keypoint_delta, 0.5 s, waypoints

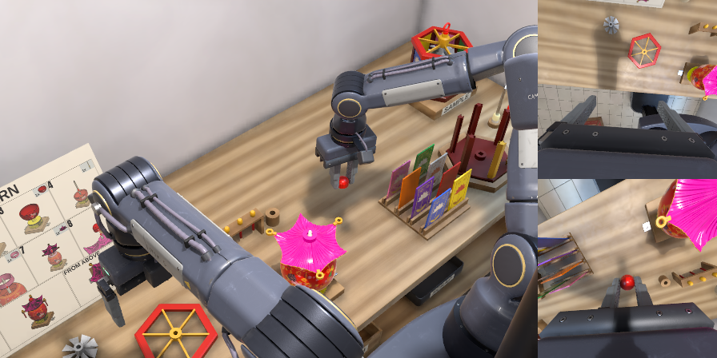R 143 993 952, 0 100 0, -92 0 -39, 25. L -177 819 554, 0 100 0, 77 0 64, 110. Base. Camera 1160, -1 72 69, 100 1 0

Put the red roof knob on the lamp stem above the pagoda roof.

R452449399485500504516500493 L500500500 B500500500
